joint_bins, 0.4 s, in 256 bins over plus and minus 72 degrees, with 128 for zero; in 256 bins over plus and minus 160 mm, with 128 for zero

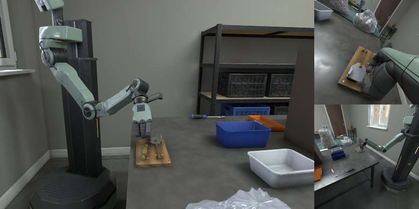R joints -79 39 84 -33 -94 54, 316 667 29, 5 15 -99, 96 27 9, 4, tips 22 40 129, 24 73 130, 8 52 89, -13 49 79. Torso joints 415. Base. Camera 1058 904 361, -94 -26 -22, -26 96 1

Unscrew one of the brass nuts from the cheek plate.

125 141 105 118 111 170 10 128 128 128 128 128 128 128 128 128 128 128 128 128 128 128 128
